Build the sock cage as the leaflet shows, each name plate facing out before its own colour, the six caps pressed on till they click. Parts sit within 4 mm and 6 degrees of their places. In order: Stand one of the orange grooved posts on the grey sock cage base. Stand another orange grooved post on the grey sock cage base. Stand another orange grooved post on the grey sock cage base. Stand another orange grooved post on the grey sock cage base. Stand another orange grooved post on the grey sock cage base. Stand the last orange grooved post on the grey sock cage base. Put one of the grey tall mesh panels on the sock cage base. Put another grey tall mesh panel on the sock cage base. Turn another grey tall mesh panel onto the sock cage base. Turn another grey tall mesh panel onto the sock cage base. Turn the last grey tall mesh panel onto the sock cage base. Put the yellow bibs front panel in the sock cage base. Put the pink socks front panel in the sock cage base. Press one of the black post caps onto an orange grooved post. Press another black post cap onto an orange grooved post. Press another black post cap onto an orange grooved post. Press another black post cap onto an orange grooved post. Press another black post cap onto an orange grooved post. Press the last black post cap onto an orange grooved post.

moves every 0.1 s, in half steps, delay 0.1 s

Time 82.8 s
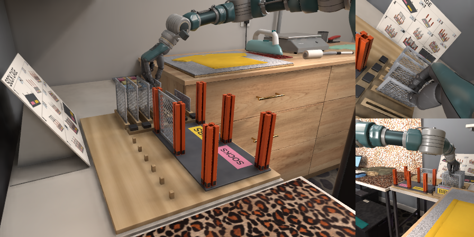C523 R479562488496600499407496463000t515536624i524551625m507552626r490540566l478539559e571501543

R504484501t507542474i494480489m497479486r500500497l501500497
R504466501t506543474i492479489m496478486r500500497
R508444497t507542474r500500497l500500498
R509426493500500498500i493478488r500500497l500500498
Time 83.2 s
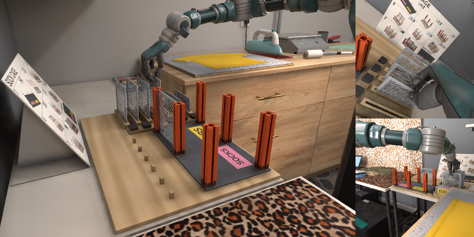C523 R479557488496600499407496463000t514538623i524550625m506551625r490540562l479539556e572499545

R510410486r500500497l500500498
R510396483502498498500e493480495
R511392478m498478485r500501497l500501498e489474491
R514394472501500496500e484478484
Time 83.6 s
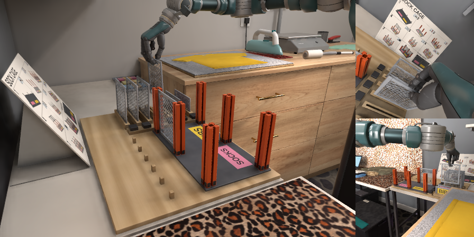C523 R481537486498600499408497462000t514538623i524550625m506551625r490540559l479540554e571494544

R520406457e479486477
R524418438r500501499l500501498e471492466
R529440419e471494464
R536464406502500502500e470498460
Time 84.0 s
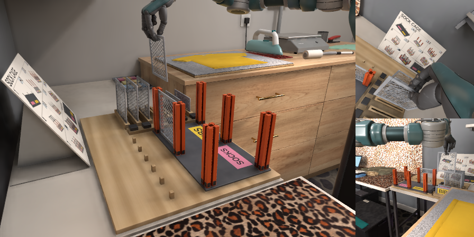C523 R485518475499600500407499462000t514538623i524550625m506551625r490541557l478541552e566492538

R537482400503500504500r499501499
R536492398
R536496398500500502500
R536496398501500504500
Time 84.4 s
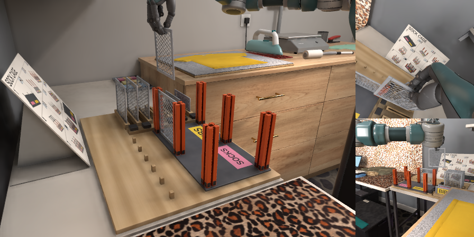C523 R492515453497600501407498462000t514538623i524550625m506551625r490542556l478541551e559493527

R536496396
R536498396500500502500e473496435
R536498398501500504500
R536496398
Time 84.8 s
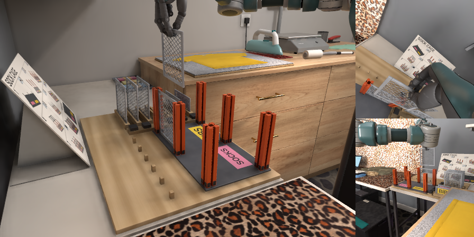C523 R499514431495600501407496462000t514538623i524550625m506551625r490542556l478541551e553492512

R536498398500500502500
R534498398501500504500
R534496407
R533498415501500504500e494492428
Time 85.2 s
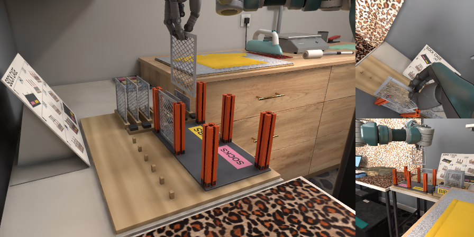C523 R507514408493600502408494462000t514538623i524550625m506551625r490542556l478541551e549492493

R527502430
R521508445
R515516462
R511522476
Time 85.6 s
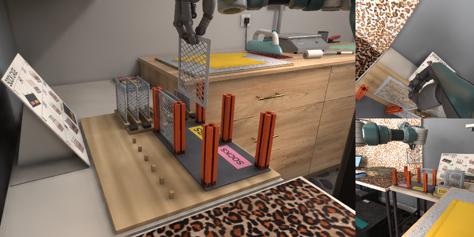C523 R511515394492600502408493462000t514538623i524550625m506551625r490542556l478541551e549492482

R507514489
hold
hold
R504500497
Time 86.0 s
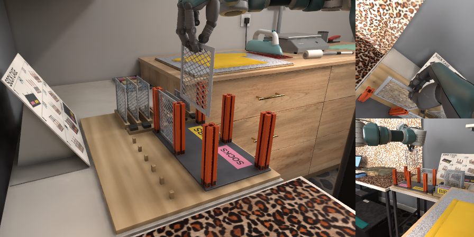C523 R512518392492600502408493462000t514538623i524550625m506551625r490542556l478541551e549493481

R501504496
R501506494
R501506494
R499506494
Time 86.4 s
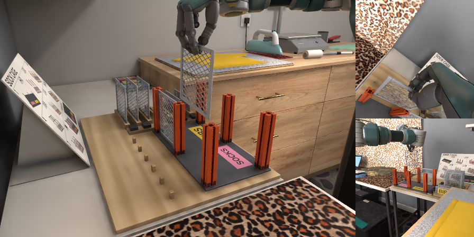C523 R512520391492600502408493462000t514538623i524550625m506551625r490542556l478541551e549493480

R499508496
R502510498
R504508499
R505504495
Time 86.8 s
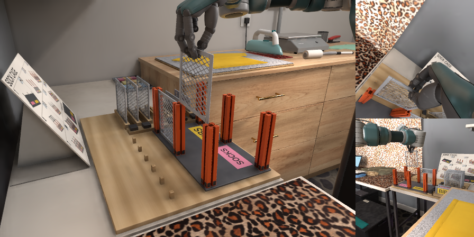C523 R511522390492600502408493462000t514538623i524550625m506551625r490542556l478541551e549494480

R505504495
R506508497
R504510499
R502508500
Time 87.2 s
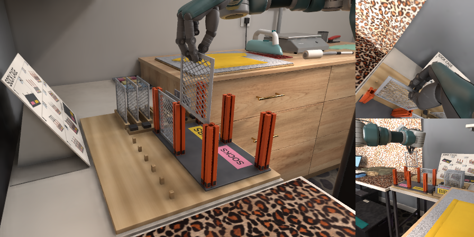C523 R512524390492600502408493462000t514538623i524550625m506551625r490542556l478541551e549495480

R502506500
hold
hold
R504498501
R503508504496500501500
